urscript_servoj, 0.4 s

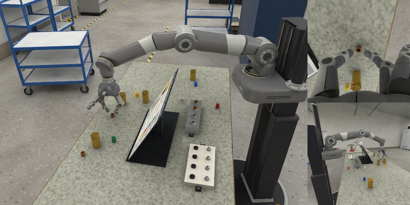R joints -3 72 -12 41 -10 80 -8, 817 -16 49, 0 0 -100, 94 -35 0, 31, tips 0 -28 176, 30 122 159, 0 26 178, -30 122 159. Torso joints 857. Base. Camera 616 1199 854, -2 -84 -54, -100 4 -2
servoj([-0.0535, 1.2653, -0.2126, 0.7174, -0.1762, 1.3908, -0.1362])
rq_move(204)
set_thumb([0.000, -0.028, 0.176])
set_index([0.030, 0.122, 0.159])
set_middle([0.000, 0.026, 0.178])
set_ring([-0.030, 0.122, 0.159])
set_torso([0.857])
set_base([0.000, 0.000, 0.0000])

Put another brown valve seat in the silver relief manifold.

servoj([-0.0531, 1.2890, -0.2075, 0.7173, -0.1665, 1.3587, -0.1231])
set_thumb([0.000, -0.027, 0.176])
set_index([0.030, 0.125, 0.156])
set_middle([0.000, 0.025, 0.178])
set_ring([-0.030, 0.125, 0.156])
set_base([0.000, 0.000, -0.0006])
